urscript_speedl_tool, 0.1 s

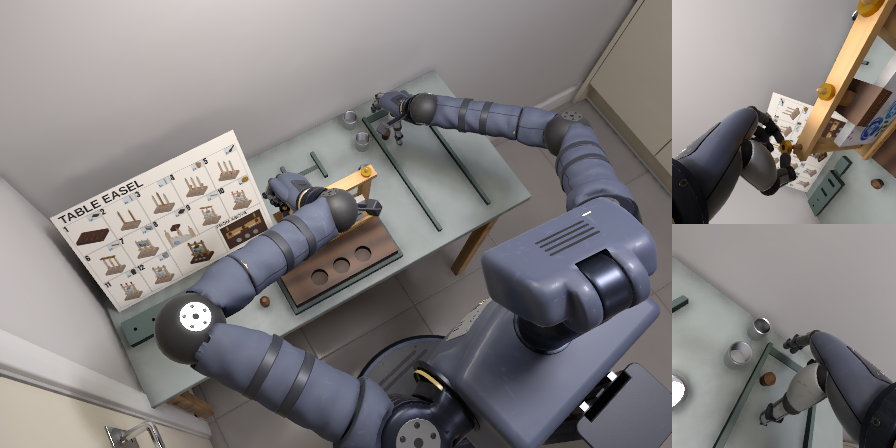R 151 1337 844, 0 100 0, -50 0 86, 96, tips 15 -12 123, 24 105 124, 6 106 125, -10 40 66, -21 39 59. L -95 1076 479, -47 87 -13, 27 0 -96, 7, tips 17 -31 106, 18 -62 107, 6 -44 67, -10 -41 60, -22 -41 54. Base. Camera 1405, 1 92 39, 100 -1 0

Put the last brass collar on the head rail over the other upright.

speedl(in_tool([0.000, 0.000, 0.000, 0.00, 0.00, 0.00]), a=5) # right
rq_move(0) # right
set_thumb([0.000, 0.000, 0.000]) # right
set_index([0.000, 0.000, 0.000]) # right
set_middle([0.000, 0.000, 0.000]) # right
set_ring([0.000, 0.000, 0.000]) # right
set_little([0.000, 0.000, 0.000]) # right
speedl(in_tool([-0.001, -0.005, 0.025, -0.04, 0.08, -0.03]), a=5) # left
rq_move(243) # left
set_thumb([0.000, 0.000, 0.000]) # left
set_index([0.000, 0.000, 0.000]) # left
set_middle([0.000, 0.000, 0.000]) # left
set_ring([0.000, 0.000, 0.000]) # left
set_little([0.000, 0.000, 0.000]) # left
set_base([0.000, 0.000, 0.00])
